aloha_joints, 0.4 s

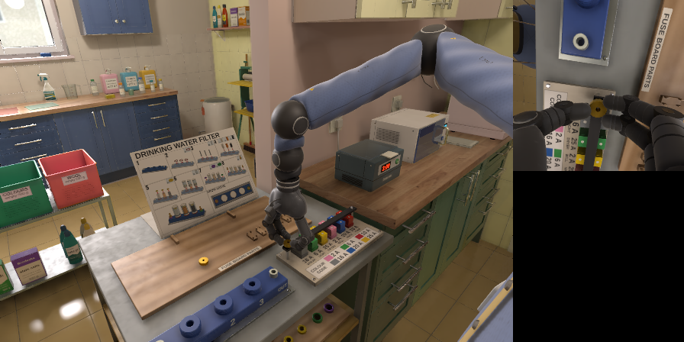R joints 109 37 -114 122 -72 6 165, 634 -158 54, 0 -1 -100, 99 15 -1, 15, tips 0 -22 158, 15 16 160, -15 15 161. Torso joints 676. Base. Camera 107 310 596, 75 -52 -41, -59 -81 -4
[1.902, 0.643, -1.995, 2.131, -1.255, 0.108, 2.872, 0.10, 0.000, -0.022, 0.158, 0.015, 0.016, 0.160, -0.015, 0.015, 0.161, 0.676, 0.000, 0.000, 0.000]

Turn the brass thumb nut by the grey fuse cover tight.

[1.939, 0.631, -2.050, 2.139, -1.208, 0.112, 2.338, 0.17, 0.000, -0.027, 0.158, 0.015, 0.021, 0.160, -0.015, 0.021, 0.161, 0.676, 0.000, 0.000, 0.000]
